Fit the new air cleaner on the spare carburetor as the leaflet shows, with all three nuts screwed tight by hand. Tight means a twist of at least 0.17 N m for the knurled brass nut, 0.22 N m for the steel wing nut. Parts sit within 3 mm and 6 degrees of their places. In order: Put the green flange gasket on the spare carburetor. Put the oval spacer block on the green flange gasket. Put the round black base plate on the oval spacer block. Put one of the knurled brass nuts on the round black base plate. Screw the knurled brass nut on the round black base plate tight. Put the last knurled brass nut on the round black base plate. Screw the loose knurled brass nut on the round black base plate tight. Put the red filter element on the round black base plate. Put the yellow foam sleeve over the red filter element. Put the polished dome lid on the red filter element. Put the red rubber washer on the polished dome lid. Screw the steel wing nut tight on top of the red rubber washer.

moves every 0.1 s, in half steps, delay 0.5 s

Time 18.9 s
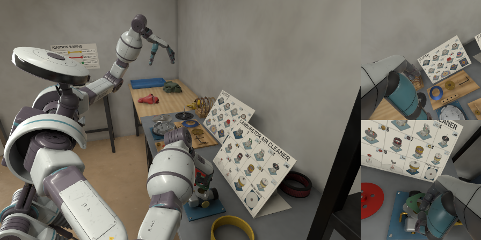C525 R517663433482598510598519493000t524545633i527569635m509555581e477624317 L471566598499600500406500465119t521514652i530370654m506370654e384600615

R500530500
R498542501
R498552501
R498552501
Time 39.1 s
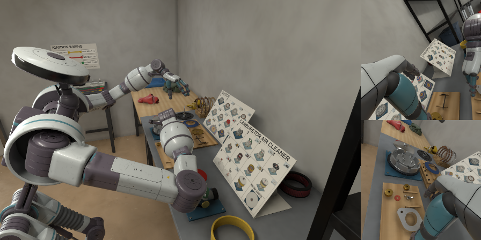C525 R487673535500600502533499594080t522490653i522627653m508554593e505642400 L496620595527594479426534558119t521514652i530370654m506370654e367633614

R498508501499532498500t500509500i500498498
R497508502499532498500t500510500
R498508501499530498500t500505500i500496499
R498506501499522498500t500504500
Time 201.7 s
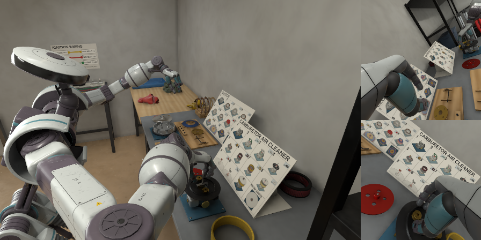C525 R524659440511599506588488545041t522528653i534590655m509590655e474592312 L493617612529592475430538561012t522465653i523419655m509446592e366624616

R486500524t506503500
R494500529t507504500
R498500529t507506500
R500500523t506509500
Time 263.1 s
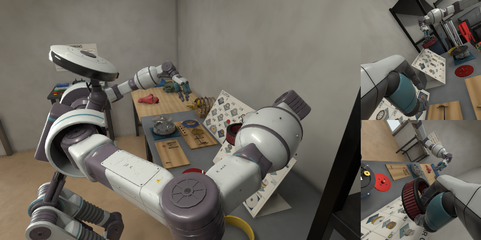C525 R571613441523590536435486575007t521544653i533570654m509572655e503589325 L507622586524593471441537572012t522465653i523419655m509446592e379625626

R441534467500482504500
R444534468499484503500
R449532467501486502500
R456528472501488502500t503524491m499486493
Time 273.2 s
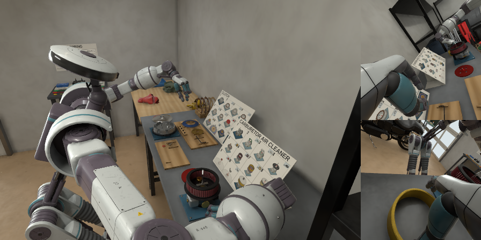C525 R548683388500600500412500547119t521461634i530655635m506656636e491603313 L507622586524593471441537572012t522465653i523419655m509446592e379625626

Ri500492507m500492507
Ri500490509m500490509
Ri500489509m500489509
Ri500488508m500488508
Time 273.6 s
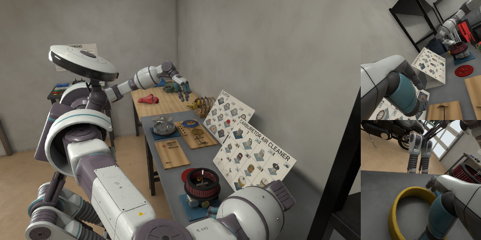C525 R548684388500600500412500547119t521461634i530655635m506655637e491604313 L507622586524593471441537572012t522465653i523419655m509446592e379625626

Rt500502501i500497501m500498501
R500502500t500506504i500497500m500502498
Ri500500499
Rt500507506i500498501m500500499
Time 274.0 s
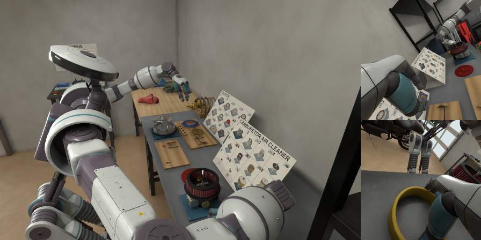C525 R548684388500600500412500547119t521461634i530645645m506644646e491604313 L507622586524593471441537572012t522465653i523419655m509446592e379625626

Rt500505505
hold
Ri500496502
R500502500t500503502
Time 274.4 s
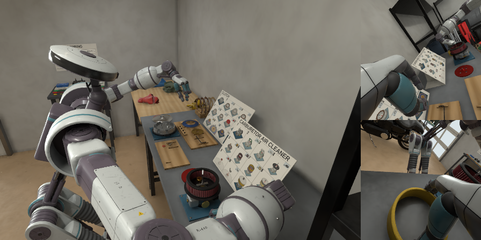C525 R548684388500600500412500547119t521462635i530642646m506642647e490603313 L507622586524593471441537572012t522465653i523419655m509446592e379625626

R500494500
R500486500
R500476500
R500468500i500497501
R500460500t500502501i500497501m500499501
R500458500
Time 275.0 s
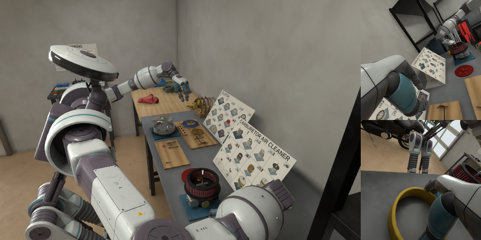C525 R547684388501600500412501547119t522464638i530643646m506642647e490603313 L507622586524593471441537572012t522465653i523419655m509446592e379625626

R500470500t499499500i500500501
Rt499502502i500499502m500496503
Rt500506504i500498502
Rt500509505i500496502m500496503
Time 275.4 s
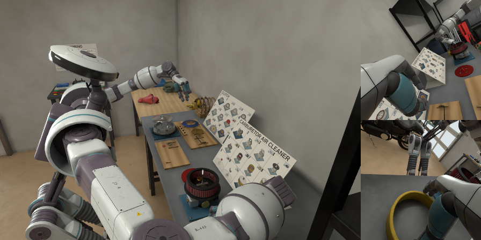C525 R547678388500600500412500547119t522467640i530638648m506641647e489602312 L507622586524593471441537572012t522465653i523419655m509446592e379625626

Rt500509505m500497502
R500500500t500505503i500498501
hold
Rt500504502
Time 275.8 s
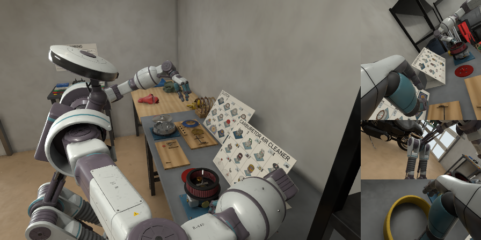C525 R547673388500600500412500547119t521469642i530637649m506639649e489602312 L507622586524593471441537572012t522465653i523419655m509446592e379625626

Rt500498499i500506497m500505497
Rt500494496i500510494m500509494
Rt501490494i500512492m500512492
Rt502488493i500512491m500512491
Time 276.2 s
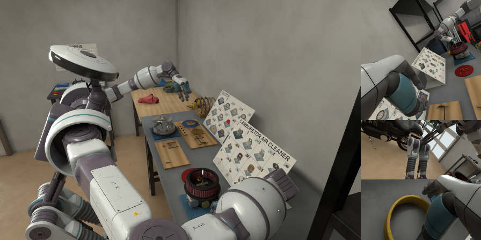C525 R547673388500600500412500547119t521478647i530634651m506635652e489602312 L507622586524593471441537572012t522465653i523419655m509446592e379625626

Rt498489492i500511491m500511491
Rt499488489i500511490m500511490
Ri500508492
hold
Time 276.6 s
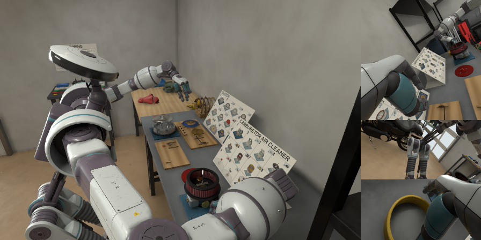C525 R547673388500600500412500547119t522474645i530642646m506643646e489602312 L507622586524593471441537572012t522465653i523419655m509446592e379625626

hold
hold
R502506499
R504518500
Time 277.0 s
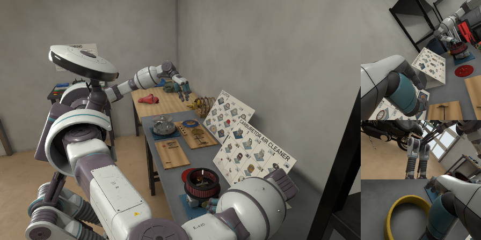C525 R547673388500600500412500547119t521459633i530656634m506657635e489602312 L507622586524593471441537572012t522465653i523419655m509446592e379625626

R505528501
R505530501
R503532501
R500534500
R500532500
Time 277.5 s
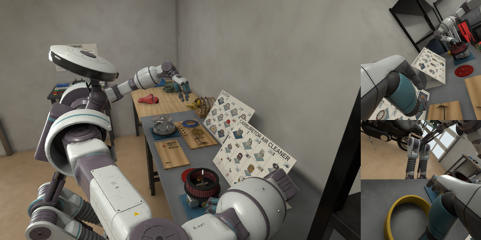C525 R548674388500600500412500547119t521458632i530658632m506658634e490602312 L507622586524593471441537572012t522465653i523419655m509446592e379625626

R500524500
R500516500
hold
hold
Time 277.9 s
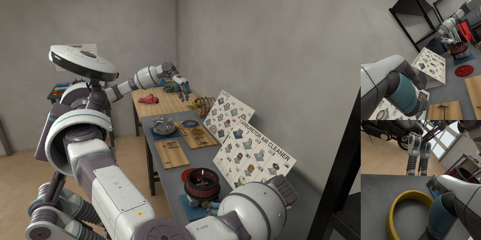C525 R548681388500600500412500547119t521458632i530658632m506658634e491604313 L507622586524593471441537572012t522465653i523419655m509446592e379625626

hold
Rt500502501i500499501m500499501
R500502500t500505505i500496505m500495505
Rt500508508i500493507m500492507
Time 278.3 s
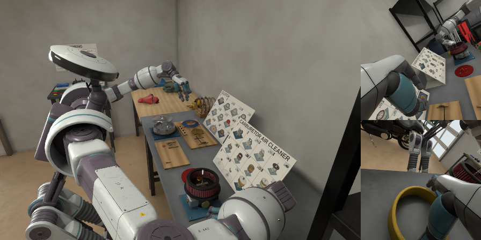C525 R549685388500600500412500547119t521457631i530658632m506658634e491605314 L507622586524593471441537572012t522465653i523419655m509446592e379625626

Rt500510509i500490509m500490509
Rt500501502i500489509m500489509
Rt500497496i500489509m500489509
Ri500493505m500488508
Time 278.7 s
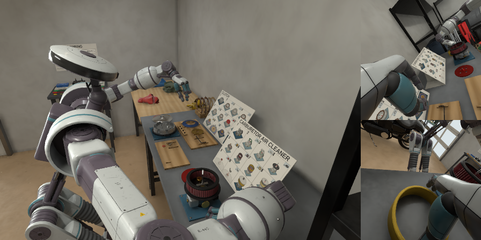C525 R549685388501600500412501547119t521458632i530657634m506657635e491605314 L507622586524593471441537572012t522465653i523419655m509446592e379625626

Ri500499499m500488507
Rm500492504
Rt500508506i500493504m500500499
Ri500491505m500499498
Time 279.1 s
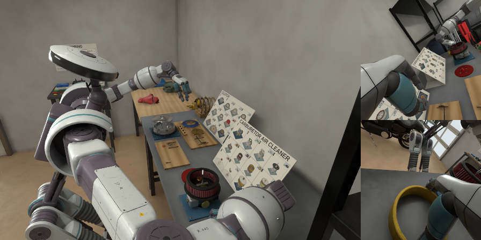C525 R548685388501600500412501547119t521460635i530647644m506644647e491605314 L507622586524593471441537572012t522465653i523419655m509446592e379625626

Rt500507505
Rm500497500
Rt500504502i500495502
Rt500502501i500499501m500499500
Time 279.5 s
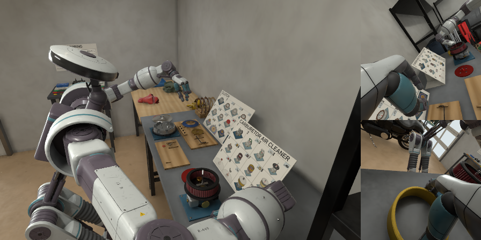C525 R548685389500600500412500547119t522457632i530644644m506638651e491605314 L507622586524593471441537572012t522465653i523419655m509446592e379625626

Rt500501500i500501500m500501500
Rt500499500i500501499
Rm500501499
Rt500499499i500500499m500501498
Rt500498497i500502498m500503497
Rt500496496i500508494m500508495
Rt500497497i500510491m500510492
Rt500498498i500507494m500511491
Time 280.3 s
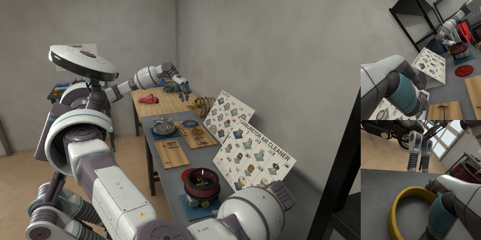C525 R548685389500600500412500547119t522457632i530645645m506640649e491605314 L507622586524593471441537572012t522465653i523419655m509446592e379625626

Rt500499499
R502498499501500502500e504492502
R505494497502500503500
R507492496
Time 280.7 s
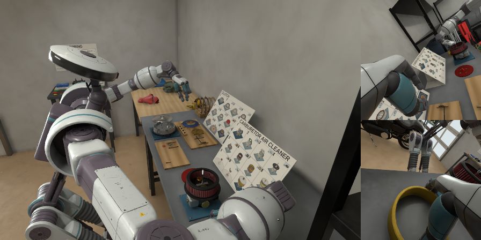C525 R548686388500600500412500547119t521455629i530649641m506645645e491605314 L507622586524593471441537572012t522465653i523419655m509446592e379625626

R505494497500500504500t500501500
R503496498t500501501
Rt500502501
Rt501502502
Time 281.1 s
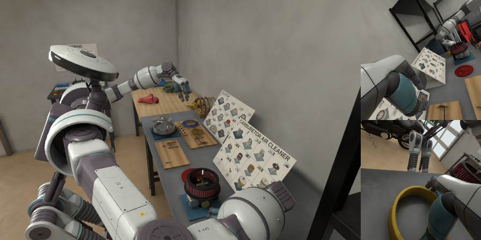C525 R549685388500600500412500547119t521455629i530654636m505654637e492604314 L507622586524593471441537572012t522465653i523419655m509446592e379625626

Rt501503502
Rt500501501i499498502m500499502
Rt500504503i499494504m500495504
Rt500506507i500491507m500492507
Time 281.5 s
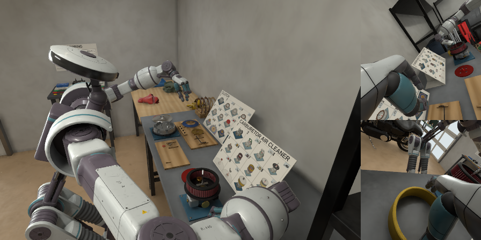C525 R550684388498600501412497547119t521456630i530654636m505654637e492604315 L507622586524593471441537572012t522465653i523419655m509446592e379625626

Rt500510509i500490508m500489508
Rt500512509i500489508m500489508
Rt500506506i500501499m500489507
Rt500500499i500498500m500501498
Rt500501499i500496501m500501497
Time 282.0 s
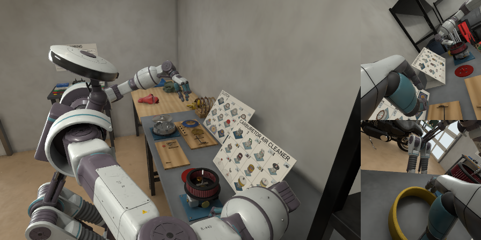C525 R550684388498600501412497547119t521461635i530649640m505650641e492604315 L507622586524593471441537572012t522465653i523419655m509446592e379625626

hold
Rt499500499i500492504m501495502
Rt501501501
Rm500494503
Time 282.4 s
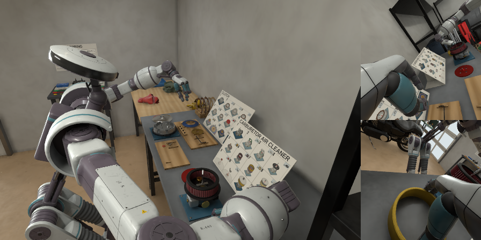C525 R550684388497600501412497547119t522467642i530646643m505643648e492603315 L506622586524593471441537572012t522465653i523419655m509446592e379625626

Rt498499500i499493504m500495502
hold
R500496500
R500492500
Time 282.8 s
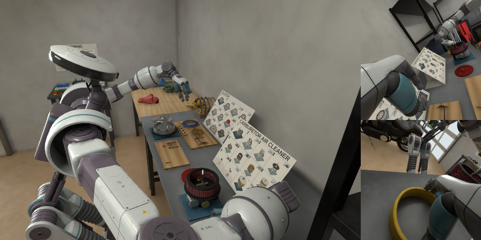C525 R550684388497600501412497547119t522471642i530644644m506643646e492604315 L507622586524593471441537572012t522465653i523419655m509446592e379625626

R500488500
R500484500
R500478500
R500470500
R500468500
R500470500
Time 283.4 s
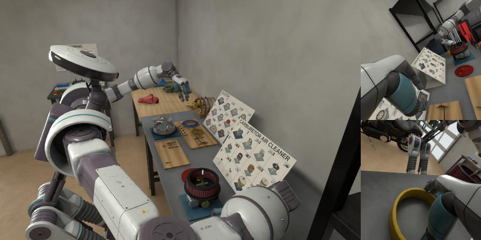C525 R550683388497600501412497547119t522470642i530644645m505642647e492603314 L507622586524593471441537572012t522465653i523419655m509446592e379625626

R500482500
hold
hold
hold
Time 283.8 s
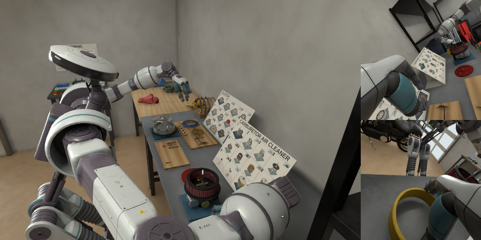C525 R550677388498600501412498547119t522470642i530644645m505642647e491602314 L507622586524593471441537572012t522465653i523419655m509446592e379625626

hold
R498470501
R498440504
R498424504
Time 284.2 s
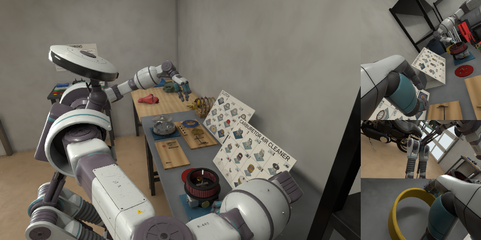C525 R550674388498600501412498547119t522470642i530644645m505642647e491602314 L507622586524593471441537572012t522465653i523419655m509446592e379625626

R498422504t499500500i500493503
R498422504
R498422504e499478498
R496422505
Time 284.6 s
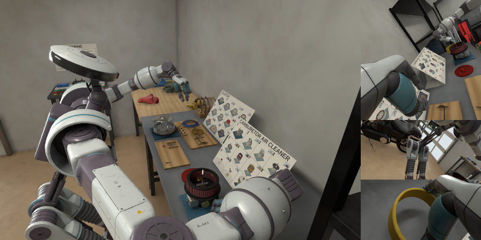C525 R549668388498600501412497547119t522470642i530644645m505642647e490601313 L507622586524593471441537572012t522465653i523419655m509446592e379625626

R493422508
R489428518
R483436531
R474452547501502502500
